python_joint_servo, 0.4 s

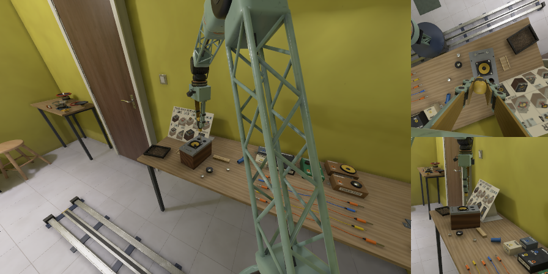R joints 9 30 88 0 61 -109, 823 -120 313, 0 0 -100, 98 18 0, 30. Torso joints 31. Base. Head -24 32. Camera 62 174 722, 77 -34 -54, -40 -92 0
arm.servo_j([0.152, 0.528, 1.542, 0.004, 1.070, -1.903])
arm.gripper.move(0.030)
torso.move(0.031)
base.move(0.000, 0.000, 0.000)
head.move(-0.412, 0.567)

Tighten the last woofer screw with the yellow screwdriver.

arm.servo_j([0.152, 0.535, 1.548, 0.001, 1.058, -1.768])
arm.gripper.move(0.022)
